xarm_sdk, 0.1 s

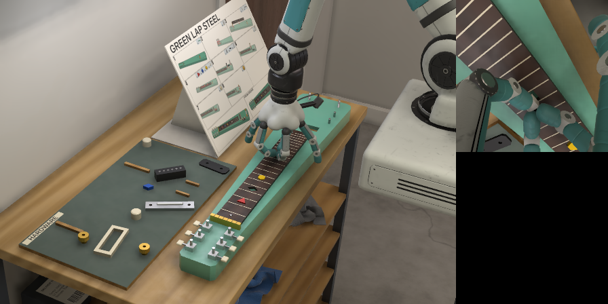R 433 -115 56, 0 0 -100, 0 100 0, 10, tips 0 -13 133, 89 -29 145, 7 10 133, -8 11 133, -89 -29 145. Base. Camera -56 1243 976, 35 -77 -54, -90 -44 4
arm.set_servo_cartesian([432.5, -114.6, 56.3, -179.9, 0.0, 179.9])
arm.set_gripper_position(54)
arm.move_thumb(0.0, -13.0, 132.7)
arm.move_index(88.6, -29.0, 144.8)
arm.move_middle(7.5, 10.2, 133.0)
arm.move_ring(-7.9, 10.7, 133.3)
arm.move_little(-88.7, -28.6, 145.3)
base.move(0.0, 0.0, 0.0)

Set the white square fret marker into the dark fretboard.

arm.set_servo_cartesian([431.3, -114.4, 53.9, -179.9, 0.3, 180.2])
arm.set_gripper_position(0)
arm.move_thumb(0.0, -8.7, 129.5)
arm.move_index(88.7, -29.1, 144.7)
arm.move_middle(3.6, 7.1, 130.0)
arm.move_ring(-3.0, 5.6, 128.3)
arm.move_little(-88.8, -28.5, 145.2)
